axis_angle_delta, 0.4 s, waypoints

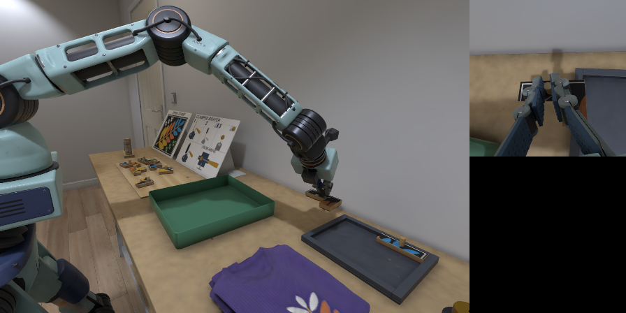R 719 -281 117, 69 21 -70, 29 -96 -1, 11. Base. Camera 137 -635 385, 57 78 -27, 81 -59 0

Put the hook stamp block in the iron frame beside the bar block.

position: 3.5 -8.8 -1.8; rotation: -0.09 -0.12 -0.99 5.4; gripper: 0.0
base: 0.0 0.0 0.0
